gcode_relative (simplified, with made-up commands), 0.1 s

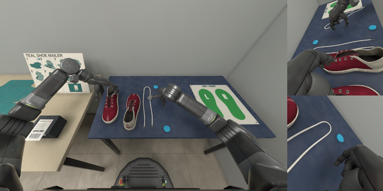R 516 -128 72, 3 -14 -99, 99 17 1, 38, tips 16 10 124, 15 83 125, 7 43 74, -10 40 66, -21 39 60. L 468 213 175, -23 -11 -97, -42 91 0, 96, tips 15 12 123, 21 -106 124, 4 -106 125, -13 -107 122, -28 -104 102. Base. Head 0 46. Camera 100 1 603, 66 0 -75, 0 -100 0

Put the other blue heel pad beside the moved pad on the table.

T1 G91 G1 X-23.3 Y-2.4 Z0.4 A0.0 B0.0 C0.0 S38.1
